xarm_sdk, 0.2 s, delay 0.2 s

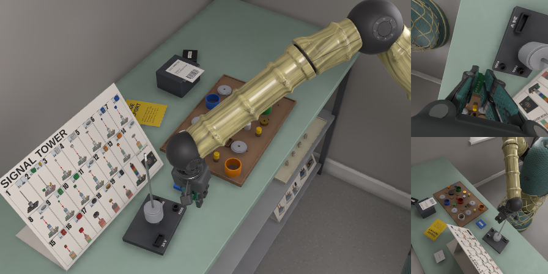R 721 168 111, 2 -20 -98, 99 14 0, 15. Base. Camera 307 757 1122, 37 -57 -74, -84 -54 0
arm.set_servo_cartesian([721.4, 167.8, 111.3, -179.7, 11.8, 98.0])
arm.set_gripper_position(115)
base.move(0.0, 0.0, 0.0)

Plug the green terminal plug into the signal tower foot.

arm.set_servo_cartesian([723.0, 261.4, 112.8, -179.4, 11.5, 100.4])
arm.set_gripper_position(54)
